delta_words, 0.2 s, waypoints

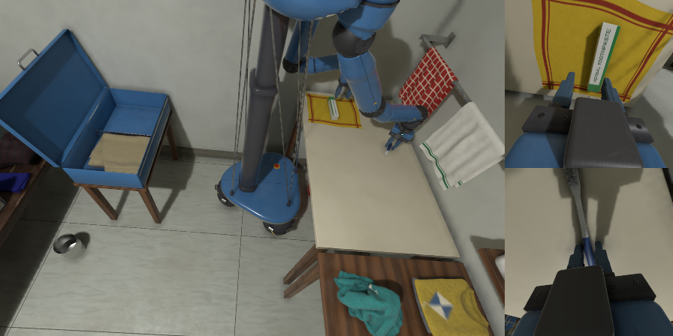R 820 923 852, 0 100 0, 82 0 -57, 24. L 579 838 1119, 0 100 0, -100 0 4, 52. Base. Camera 1215, 8 81 58, 99 -10 0

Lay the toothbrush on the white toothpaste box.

R right 0 tipaway 0 close 6 L right 0 tipaway 0 B500500500
